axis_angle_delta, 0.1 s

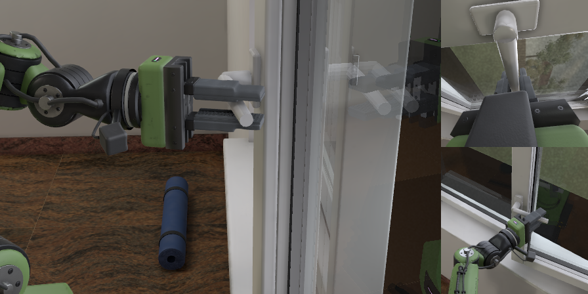R 367 -101 1469, 94 -35 1, 2 9 100, 21. Camera 235 -829 1786, 12 89 -44, 99 -14 -1

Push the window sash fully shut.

position: 4.1 0.3 1.0; rotation: 0.27 -0.25 -0.93 4.5; gripper: 0.0
